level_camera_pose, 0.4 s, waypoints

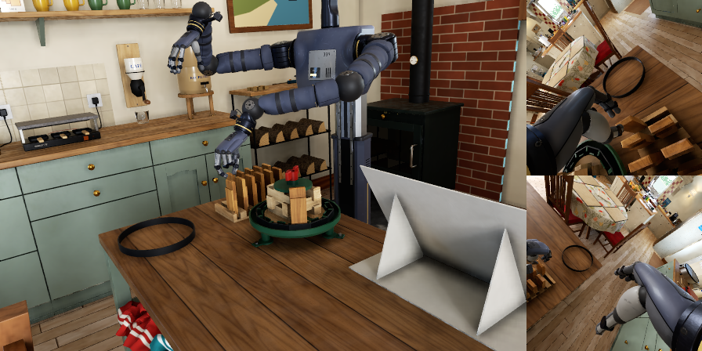R -273 66 1549, 0 100 0, -64 0 -77, 96, tips 15 -12 123, 21 106 124, 4 106 125, -13 107 122, -28 104 102. L -142 393 1299, 0 100 0, 83 0 56, 21, tips 15 -29 124, 24 -65 126, 7 -64 125, -10 -40 66, -21 -39 60. Base. Camera 560, -2 30 95, 100 7 0
R432516637500600500436500423096t500500500i500500500m500500500r500500500l500500500 L464598575500600500583500556021t500500500i500500500m500500500r500500500l500500500 B500500500

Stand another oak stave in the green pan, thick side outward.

L464607575500600500583500556021l501500499
